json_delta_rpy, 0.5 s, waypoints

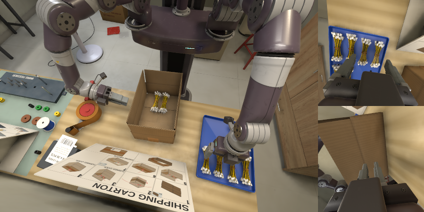R 404 -184 97, -2 94 -33, -2 -33 -94, 20. L 575 247 102, 14 0 -99, -5 -100 0, 86. Base. Camera 710 46 680, -47 -11 -88, -20 98 -1

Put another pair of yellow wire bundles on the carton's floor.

{"right": {"position": {"x": 0.7, "y": 0.4, "z": -0.2}}, "left": {"position": {"x": -1.6, "y": 3.6, "z": -73.7}, "rotation": {"roll": 0.0, "pitch": -0.1, "yaw": 0.4}}, "base": {"forward": 0.1, "left": -0.1, "turn_left": 0.0}}
